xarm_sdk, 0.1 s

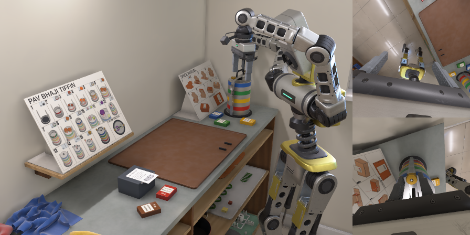R -27 -729 258, 0 0 -100, -67 74 0, 35. L 389 109 507, 0 0 -100, 0 -100 0, 110. Base. Camera 1001 1452 928, -24 -89 -38, -97 26 0
right.set_servo_cartesian([-27.0, -729.1, 258.4, -179.8, 0.1, -137.7])
right.set_gripper_position(267)
left.set_servo_cartesian([389.0, 109.2, 507.3, 180.0, 0.0, 0.1])
left.set_gripper_position(850)
base.move(0.0, 0.0, 0.0)

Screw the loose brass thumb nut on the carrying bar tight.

right.set_servo_cartesian([-27.0, -729.2, 258.4, -179.8, 0.1, -112.2])
left.set_servo_cartesian([389.1, 109.3, 507.3, 180.0, 0.0, 0.1])
